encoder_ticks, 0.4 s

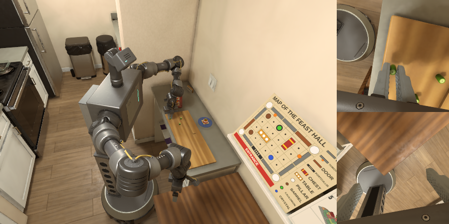R joints -56 134 48 119 -64 12 157, 458 -348 261, 0 0 -100, 0 -100 0, 110. L joints 78 57 -120 131 -62 -31 -85, 303 348 50, 0 0 -100, 89 46 0, 12. Torso joints 928. Base. Camera 461 -805 1217, -11 72 -69, 98 19 4
1407,3574,2590,3403,1314,2184,3838,110,2932,2699,683,3540,1348,1697,1083,12,928,0,0,2048

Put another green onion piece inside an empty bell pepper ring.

1407,3574,2590,3403,1314,2185,3838,110,2986,2865,709,3506,1337,1789,896,11,928,0,0,2048
